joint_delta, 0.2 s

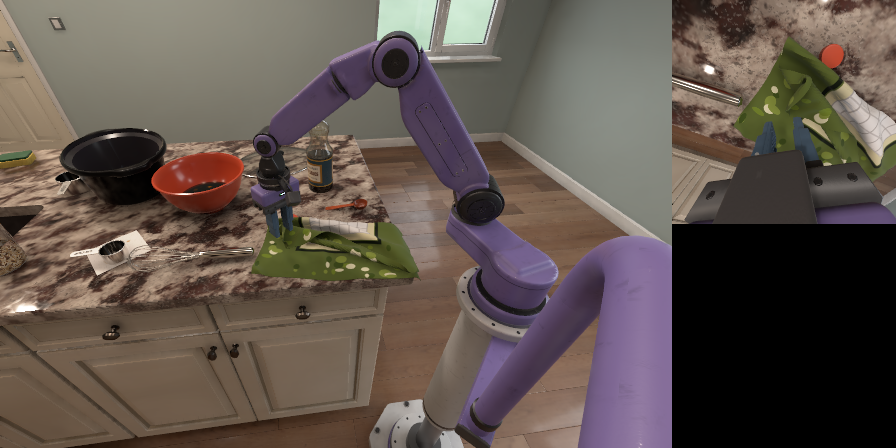R joints 32 -59 33 96 0 51 35, 476 115 70, 0 0 -100, -14 -99 0, 27. Camera 33 472 524, 48 -62 -62, -79 -61 0

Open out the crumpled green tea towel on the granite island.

R500500525508500467499500
